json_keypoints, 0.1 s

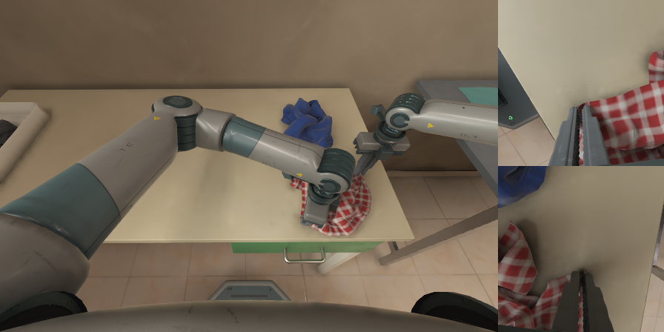R 533 -376 813, 0 0 -100, -4 -100 0, 6. L 362 -168 813, 0 0 -100, 94 -33 0, 6. Base. Head 0 55. Camera 126 -2 1426, 57 0 -82, 0 -100 0
{"right": {"points": [532.4, -376.2, 933.3, 533.5, -362.8, 813.3, 532.4, -389.0, 813.3]}, "left": {"points": [362.0, -167.6, 933.2, 374.4, -172.1, 813.3, 350.0, -163.6, 813.2]}, "base": [0.0, 0.0, 0.000], "head": [0.001, 0.959]}

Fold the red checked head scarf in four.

{"right": {"points": [532.3, -376.4, 931.0, 533.4, -362.4, 811.0, 532.2, -390.1, 811.0]}, "left": {"points": [362.0, -167.5, 930.4, 375.0, -172.2, 810.4, 349.0, -163.0, 810.4]}, "head": [0.004, 0.958]}
